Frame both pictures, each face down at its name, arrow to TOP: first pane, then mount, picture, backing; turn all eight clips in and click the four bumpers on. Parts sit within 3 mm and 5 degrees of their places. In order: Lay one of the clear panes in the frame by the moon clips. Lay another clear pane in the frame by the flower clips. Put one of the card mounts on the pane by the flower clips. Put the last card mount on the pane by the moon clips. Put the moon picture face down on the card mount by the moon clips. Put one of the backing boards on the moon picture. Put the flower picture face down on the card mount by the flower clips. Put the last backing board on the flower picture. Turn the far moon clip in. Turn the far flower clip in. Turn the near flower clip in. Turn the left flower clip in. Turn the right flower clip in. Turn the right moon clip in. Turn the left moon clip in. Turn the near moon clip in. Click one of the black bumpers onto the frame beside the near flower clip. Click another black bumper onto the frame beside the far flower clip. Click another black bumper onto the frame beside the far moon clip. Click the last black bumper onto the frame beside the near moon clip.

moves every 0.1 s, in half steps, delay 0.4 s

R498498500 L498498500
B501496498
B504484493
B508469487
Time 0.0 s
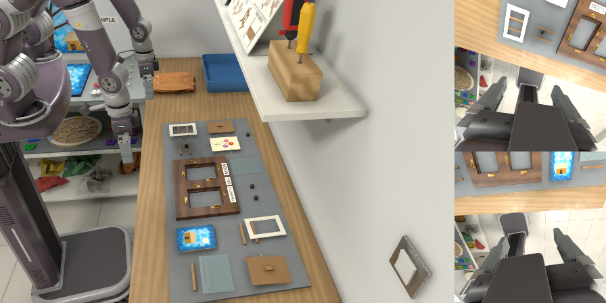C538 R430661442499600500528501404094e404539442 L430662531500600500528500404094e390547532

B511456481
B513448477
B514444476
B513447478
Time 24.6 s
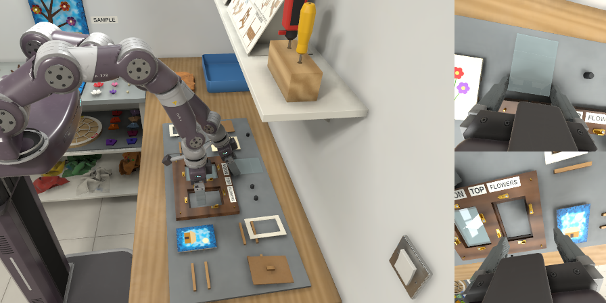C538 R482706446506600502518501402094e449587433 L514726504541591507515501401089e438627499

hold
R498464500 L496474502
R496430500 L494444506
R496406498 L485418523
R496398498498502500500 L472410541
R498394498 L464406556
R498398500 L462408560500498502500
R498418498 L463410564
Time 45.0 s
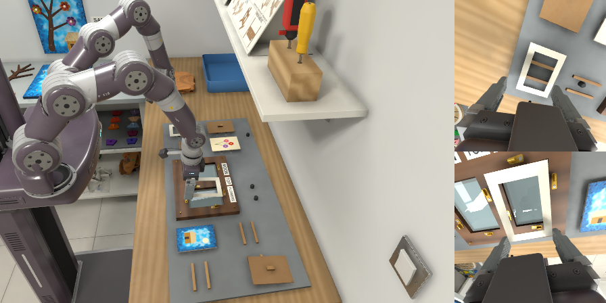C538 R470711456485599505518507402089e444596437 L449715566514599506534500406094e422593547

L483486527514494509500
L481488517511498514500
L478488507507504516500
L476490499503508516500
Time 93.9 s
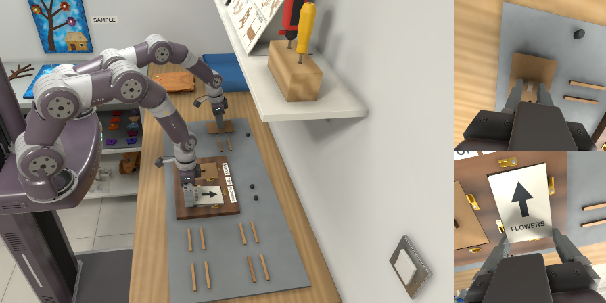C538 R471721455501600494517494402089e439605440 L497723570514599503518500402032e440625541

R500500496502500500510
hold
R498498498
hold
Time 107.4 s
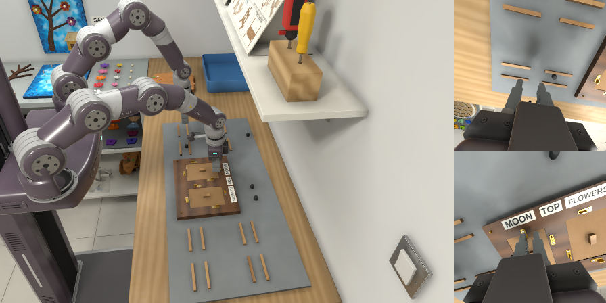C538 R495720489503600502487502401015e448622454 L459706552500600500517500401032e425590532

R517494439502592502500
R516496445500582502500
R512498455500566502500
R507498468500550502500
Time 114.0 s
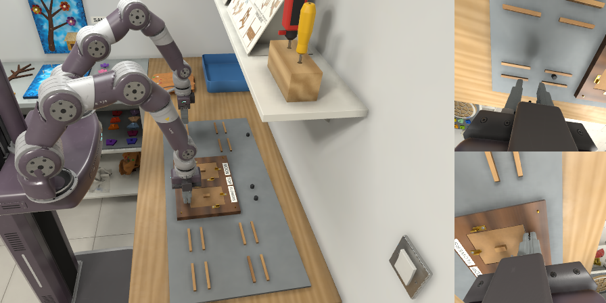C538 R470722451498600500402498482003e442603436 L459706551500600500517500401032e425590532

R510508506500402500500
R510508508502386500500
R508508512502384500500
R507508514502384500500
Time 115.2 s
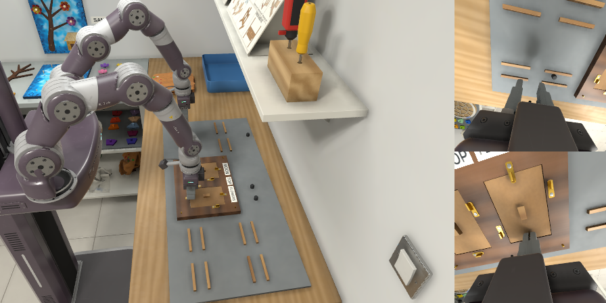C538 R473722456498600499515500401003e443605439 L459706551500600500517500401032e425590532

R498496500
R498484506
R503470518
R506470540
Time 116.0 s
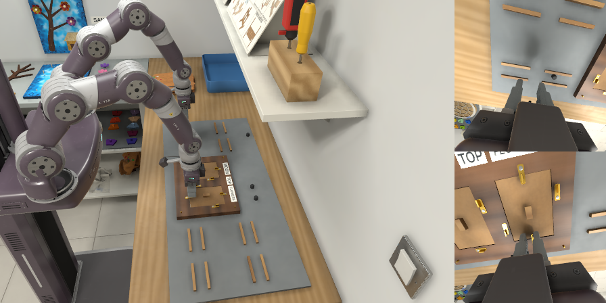C538 R474719460499600500518500402015e442603441 L460706551500600500517500401032e425590532

hold
R500498498502500498500
hold
hold
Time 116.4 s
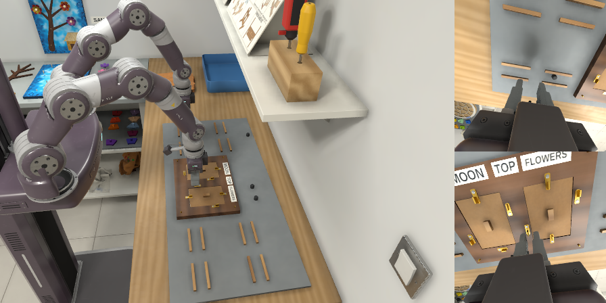C538 R476717470499600499517500402015e441605446 L460706552500600500517500401032e425590532

R498498498
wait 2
R496512500500500502500
R494524500
R496526500
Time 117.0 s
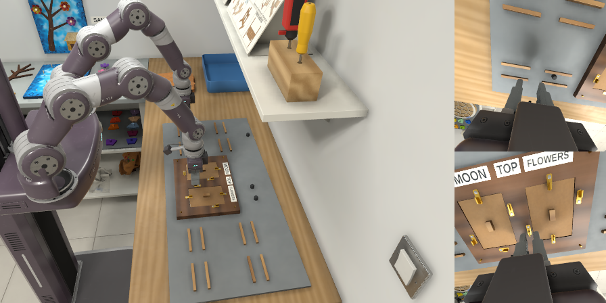C538 R476717470500600500517500402015e441605446 L460706551500600500517500401032e425590532

R498518498500502500486
R498508498
hold
hold
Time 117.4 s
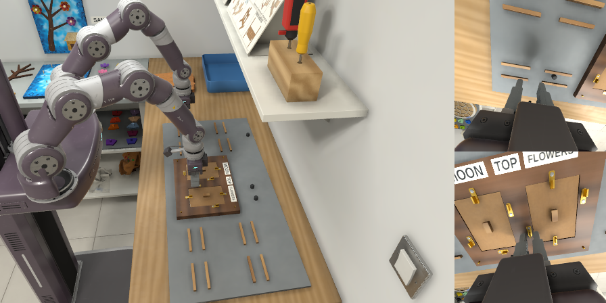C538 R475721470499600500517500402015e442608447 L460706551500600500517500401032e425590532

R498502498500498500500
R498506496500488500500
R500508494500472500500
R502510490500436500500
R503510486500402500500
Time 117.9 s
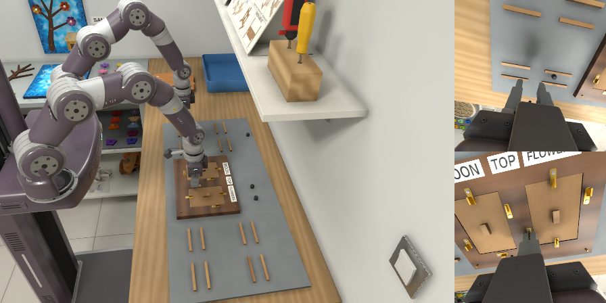C538 R475722470499600500517500401003e442608447 L459706551500600500517500401032e425590532

R507510486500386500500
R509510488500382500500
R512510492498382500500
R512510493498388498500
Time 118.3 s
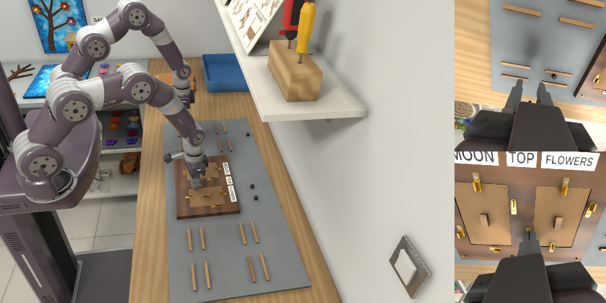C538 R476722469499600500547501412003e443608446 L459706551500600500517500401032e425590532

R510510498500408498500
R506510498500432500500
R502510500500462500500
R498510500500486500512
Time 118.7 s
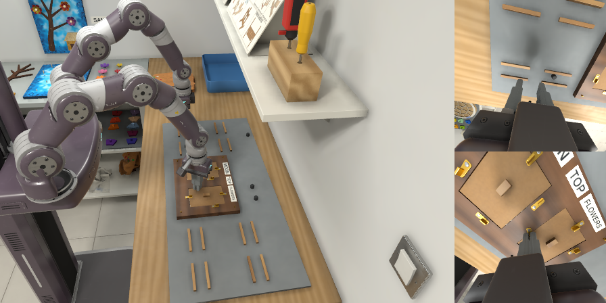C538 R479722467499600500599501486003e444609445 L459706551500600500517500401032e425590532

hold
hold
R498500498
R498498496500502500500
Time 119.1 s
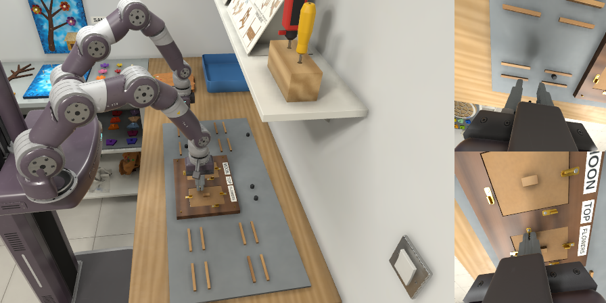C538 R480723467499600500598501517014e445610445 L459706551500600500517500401032e425590532

R502486492500510500500
R507476486500524500500
R517476477500548500500
R523484467500568500500
R530488459500584500500
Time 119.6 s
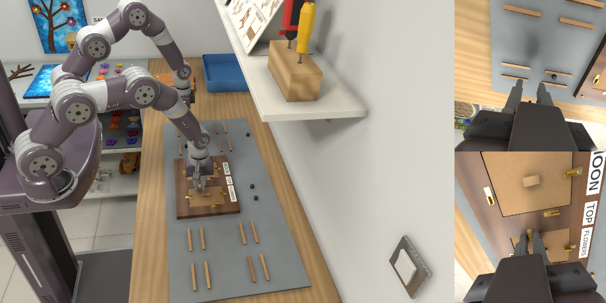C538 R480723467499600500599501516015e445610444 L460706552500600500517500401032e425590532

R534490455500594498500
R534492455500598498500
R534492455500598498500
R530494457500592500500
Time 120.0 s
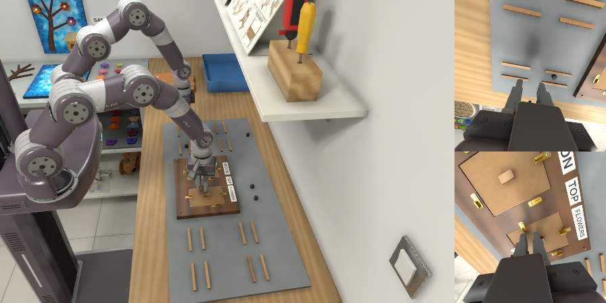C538 R483719463499600500599501485015e446608441 L459706551500600500517500401032e425590532

R526496461500582500500
R523498467500566498500
R517498475500550498500
R507498486500528500500
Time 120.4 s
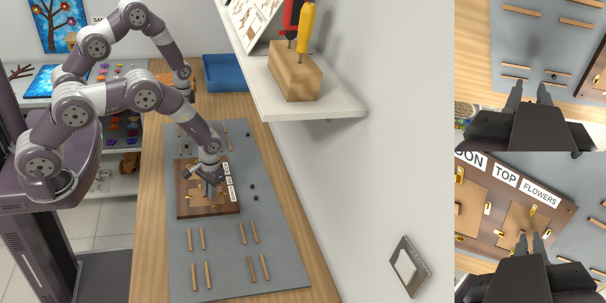C538 R492718453500600500559501419015e450608434 L460706551500600500517500401032e425590532

R502498494500510500500
hold
hold
hold
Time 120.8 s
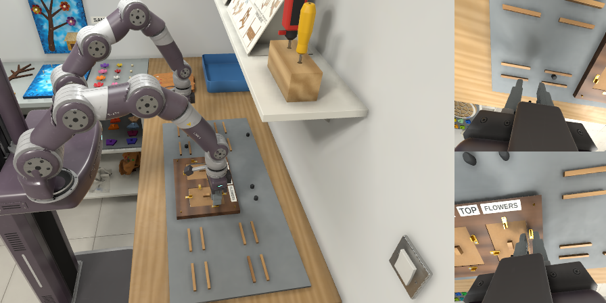C538 R496718447500600500521500402015e452609431 L460706551500600500517500401032e425590532

hold
R498500500
hold
R498498500
R498498500
hold
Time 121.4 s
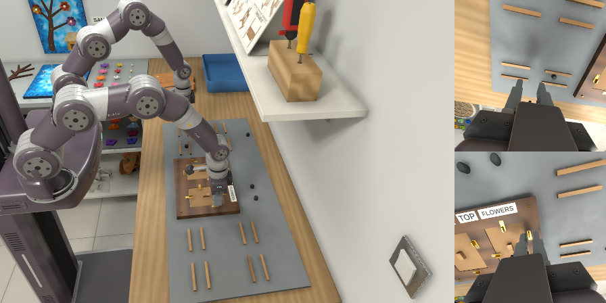C538 R497717447500600500517500401015e452609431 L460706551500600500517500401032e425590532

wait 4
R498510500
R500522502500500502500
R500524502
R498516500500500500486
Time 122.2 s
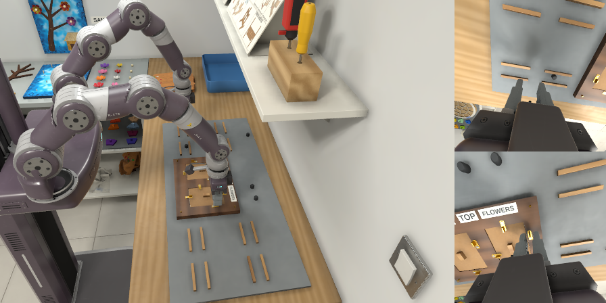C538 R497718447500600500517500401015e452609431 L460706551500600500517500401032e425590532

R498508498
hold
hold
R496502498500498500500
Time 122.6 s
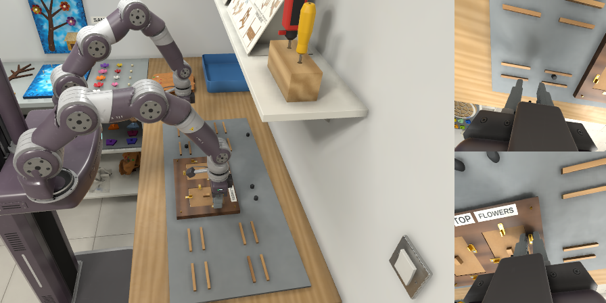C538 R497722447499600500517500401003e453613432 L460706551500600500517500401032e425590532

R496506500500488500500
R496508502500472500500
R492510506500436500500
R490510510500402502500
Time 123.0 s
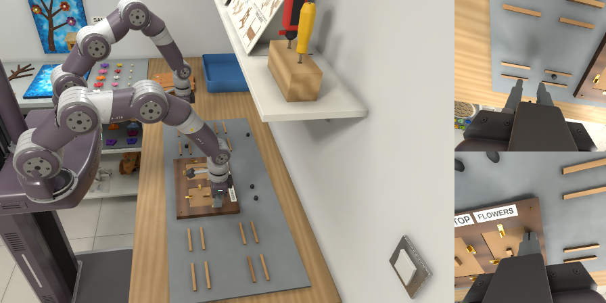C538 R497722447499600500517500401003e453613432 L459706551500600500517500401032e425590532

R486510511500386502500
R484510509500382502500
R482510507500382502500
R482510505500388502500
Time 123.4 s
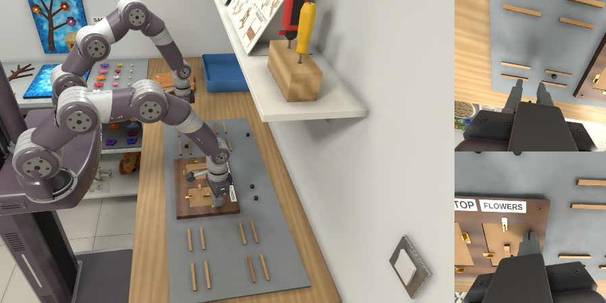C538 R497722449500600500548500412003e453613432 L459706551500600500517500401032e425590532

R484510501500408502500
R486510501500432502500
R490510500500462502500
R494510500500486500512
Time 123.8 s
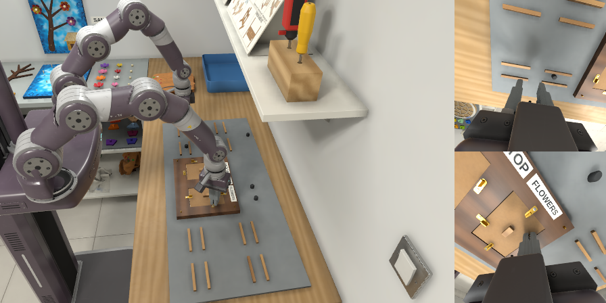C538 R494722451499600500599500486003e452612434 L459706551500600500517500401032e425590532

hold
hold
hold
R496498500
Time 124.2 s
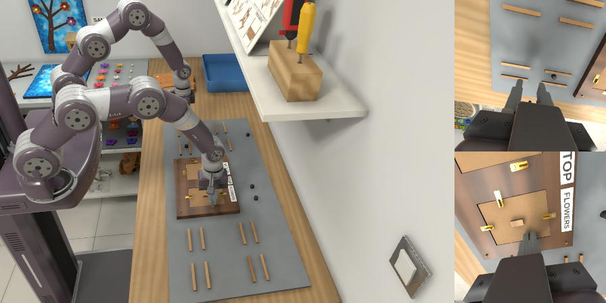C538 R492723451499600500599501517014e452612434 L459706551500600500517500401032e425590532

R496486506502510500500
R497474514502524500500
R497476530500546500500
R498484544500568500500
R498490556500586500500
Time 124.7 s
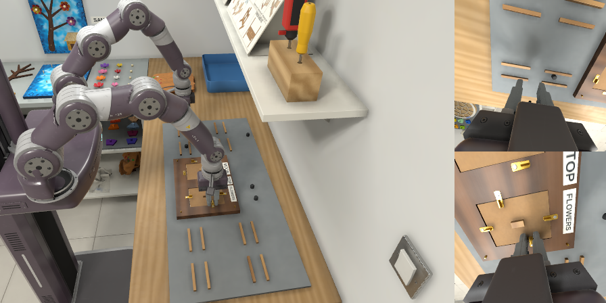C538 R492723451499600500599501517015e451612434 L460706551500600500517500401032e425590532

R499490562502596498500
R497492566502600498500
R497492564502598498500
R497494560502592500500
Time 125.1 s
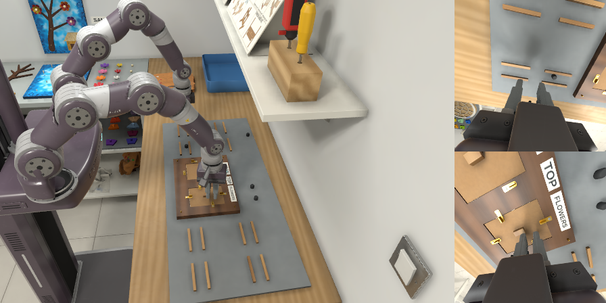C538 R492719458499600500597501478015e450611439 L459706551500600500517500401032e425590532

R496496552502582500500
R498498542502568500500
R499498532502552498500
R499498516500528500500
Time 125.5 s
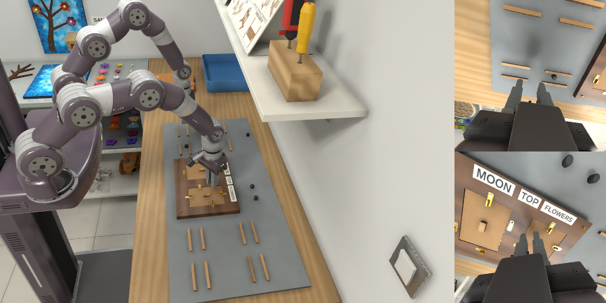C538 R492718471500600500566500425015e448612445 L460706551500600500517500401032e425590532

hold
R498498498
R498498498502500498500
hold
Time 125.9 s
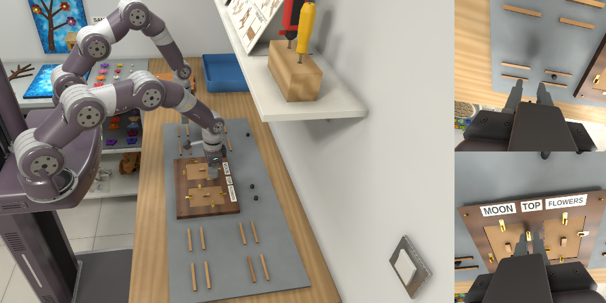C538 R491718480500600500521500402015e447615450 L460706551500600500517500401032e425590532

hold
hold
hold
hold
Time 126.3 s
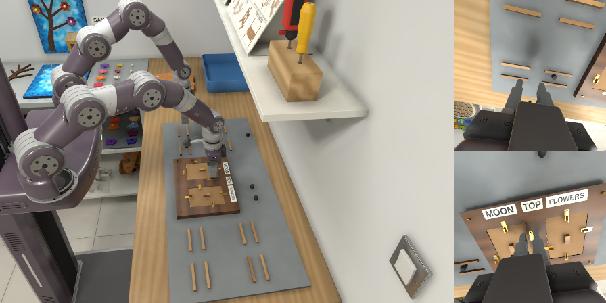C538 R491718481500600500517500401015e447616450 L460706551500600500517500401032e425590532

hold
R498510494500500502500
R498522494500500504500
R498524496
R498516498502500500486
R498508498
R498502496500500500500
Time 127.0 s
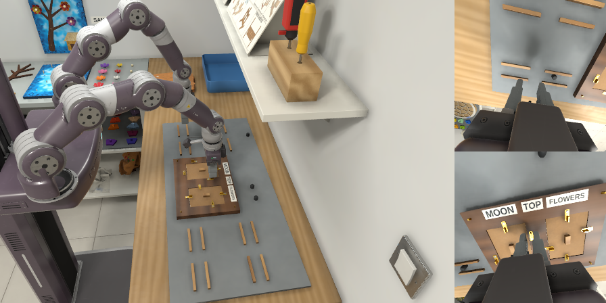C538 R491719481499600500517500401015e448618450 L459706551500600500517500401032e425590532

hold
R498502498500498500500
R498506498500488500500
R496510500500472500500
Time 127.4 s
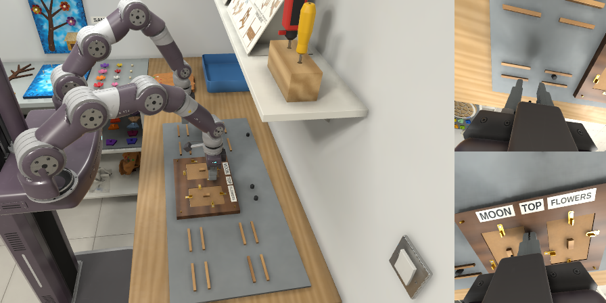C538 R491722481499600500517501401003e448619450 L459706551500600500517500401032e425590532

R494510506500436500500
R490510508500402500500
R488510510500386500500
R484510509500382502500
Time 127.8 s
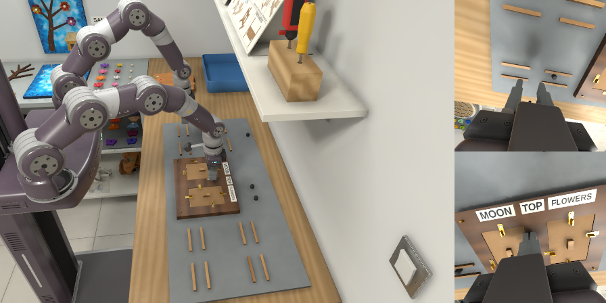C538 R491722481499600500520501402003e448619451 L459706551500600500517500401032e425590532

R482510505500382502500
R482510503500388502500
R484510501500408502500
R486510499500432502500
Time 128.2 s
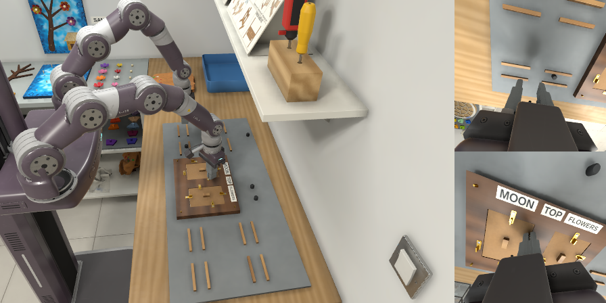C538 R490722483499600500579500439003e447620452 L459706551500600500517500401032e425590532

R490510498500462502500
R494510498500486502512
hold
hold
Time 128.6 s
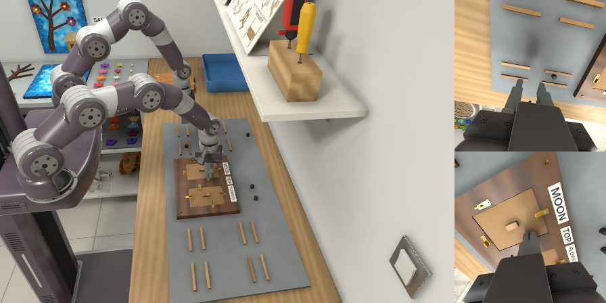C538 R487722484499600500600501501003e446619453 L459706551500600500517500401032e425590532

hold
R498498500502502500500
R494486504502510500500
R488474510502524500500
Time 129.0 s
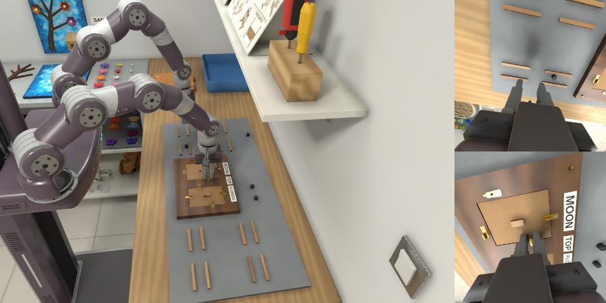C538 R486723484498600499598502518015e446619453 L460706551500600500517500401032e425590532

R481476519500546498500
R473484529500568498500
R468488537500586500500
R464490542502596500500
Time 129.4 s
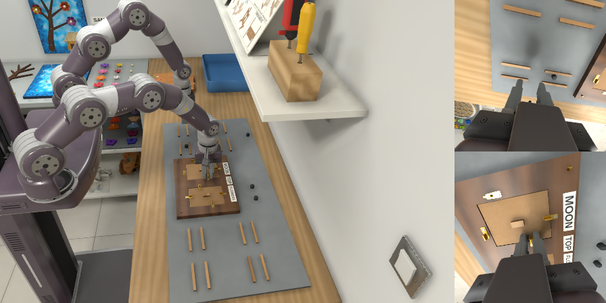C538 R486722485498600500599502512015e445617453 L460706551500600500517500401032e425590532

R464492544502598500500
R464492542500598500500
R466494539500592500500
R467496535502582500500
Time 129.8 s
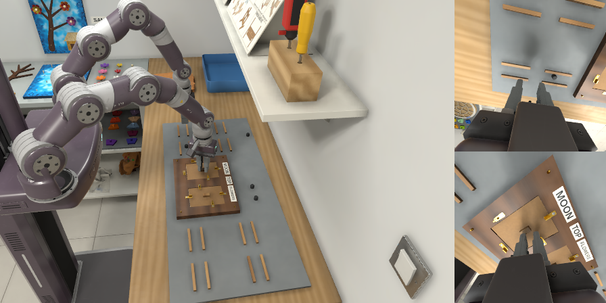C538 R480719491499600500592501461015e441615457 L459706551500600500517500401032e425590532

R473498527502568500500
R481498521500552500500
R490498510500528500500
R496498502
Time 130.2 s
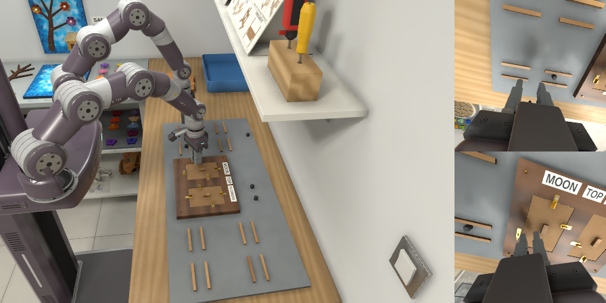C538 R473718500500600500546500411015e437615462 L459706551500600500517500401032e425590532

hold
hold
hold
hold
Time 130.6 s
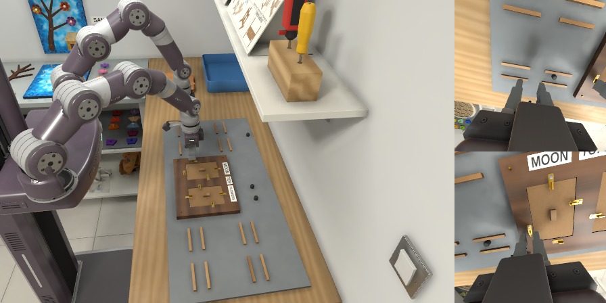C538 R470718504500600499517499402015e435615464 L459706551500600500517500401032e425590532

R498498496
hold
hold
hold
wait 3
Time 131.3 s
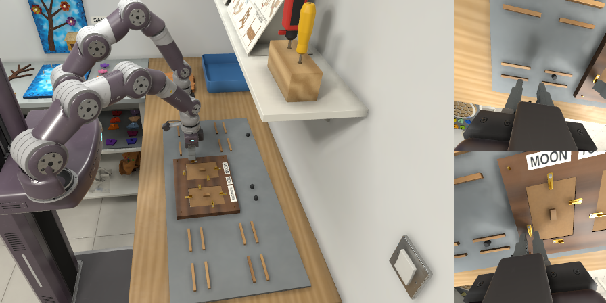C538 R470718504500600500517500402015e435615464 L460706551500600500517500401032e425590532

R498510498
R498522498502502502500
R496524496
R498516498500500500486
R498506498
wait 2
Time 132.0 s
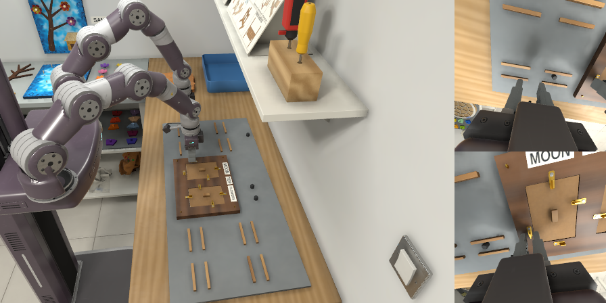C538 R469721504499600500516500401015e436618464 L460706551500600500517500401032e425590532

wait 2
R498502498
R498504496502490500500
R500508494502472500500
R502508490500436500500
R503510486498402500500
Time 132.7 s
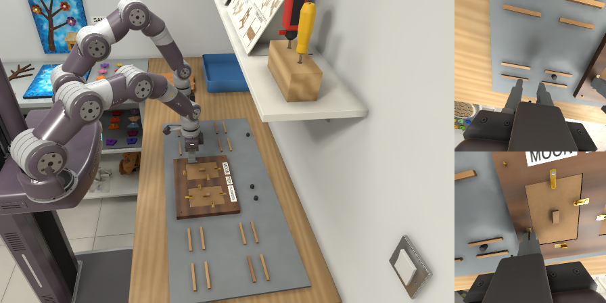C538 R469722504499600500517500401003e436618465 L459706551500600500517500401032e425590532

R507510486498384500500
R509510488500382500500
R512510492500384498500
R512510493500388498500
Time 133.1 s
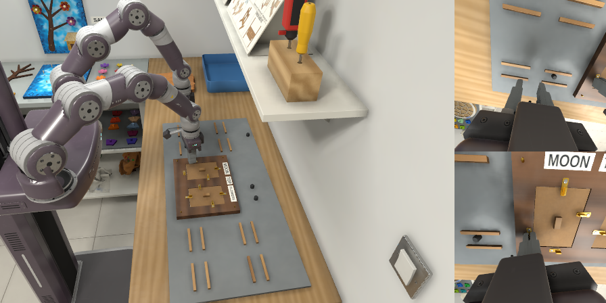C538 R470722503499600501547501412003e436618464 L459706551500600500517500401032e425590532

R510510496500408498500
R506510498500432498500
R502510498500462500500
R498510498498486500512 L500500494
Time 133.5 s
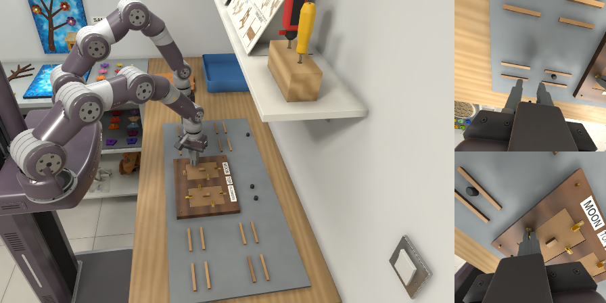C538 R473722501499600501599501486003e438619462 L459706551500600500517500401032e425590532

L501512474
L500526448
L501538428
R498496496 L501544420500500500500
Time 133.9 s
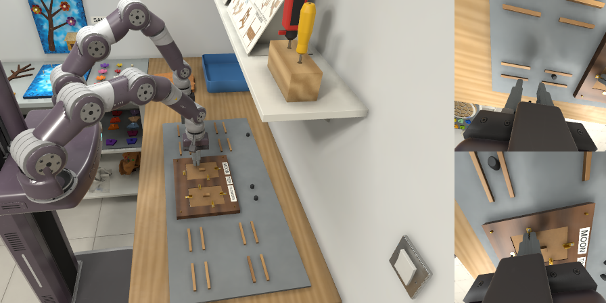C538 R474722501499600501599501517003e439619462 L459706551500600500517500401032e425590532

R491482486 L501542436
R483470475 L498534460
R466468453 L497518480
R453476436 L498506492
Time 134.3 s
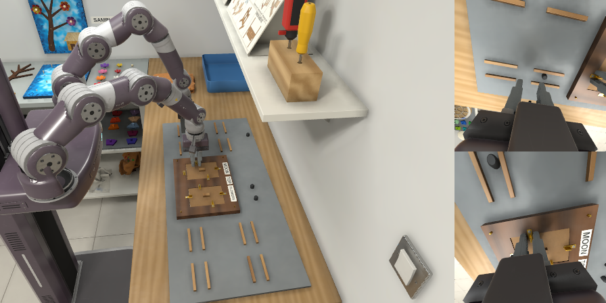C538 R474723501499600500599501517015e439620463 L460714538500600501517501401032e430594526

R455486436500500498500
R466494449
R483498473
R494498490
